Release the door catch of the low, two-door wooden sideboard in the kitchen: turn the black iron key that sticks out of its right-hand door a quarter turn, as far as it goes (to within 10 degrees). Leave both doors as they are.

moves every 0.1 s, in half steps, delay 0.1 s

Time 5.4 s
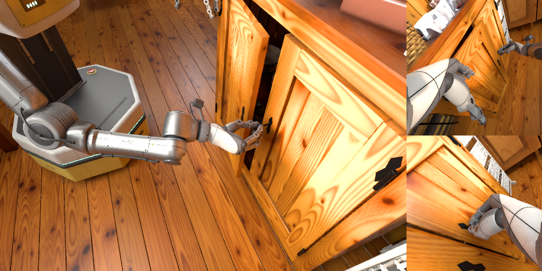C552 R531638367581513557552526419000t517543634i524557635m506561635r489553632e391623360 L487585440500600500409500542104t509510633i525388635m507387635r489387631e479582524

R500500500553498519500t504535482i497482491e513484480
R498500501553500519500t504536482i496483492e513482478
R498500501553500521500t503536482
R498500501553498521500t503536482
R499500502555498520500t504536482i493485493e518484491
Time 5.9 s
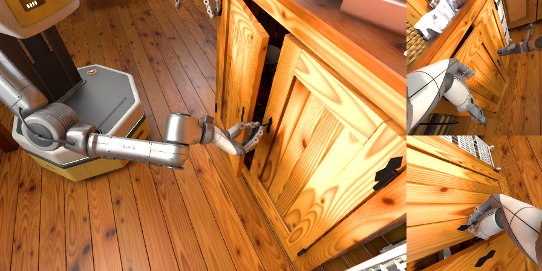C552 R531639367580499560542572444000t517542634i528555635m506561636r489553632e393620356 L487585440500600500409500541104t509510633i525388635m507387635r489387631e479582524

R499500502555500520500t504536481m499486493
R499500502553500519500t504535482i495483492
R499502502553498519500t503535482i500480490
R497502505553498521500t503534482i502478490m501487494
R497500505553500521500t503535482i501479490
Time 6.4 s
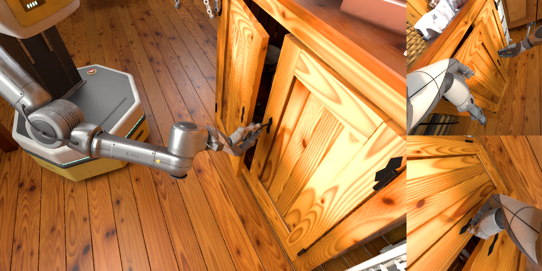C552 R532639367582484555526596489000t517543634i522557635m505561635r489553632e398617356 L487585440500600500409500541104t509510633i525388635m507387635r489387631e479582524

R499500502553500519500t502535482i497482492
R499498502546500516500t502535482i496484493
R499498502539500512500t503536482i494486494m498485493
R499498502529500509500t503536482i493487494
R499498502521500507500t503535482i495485493
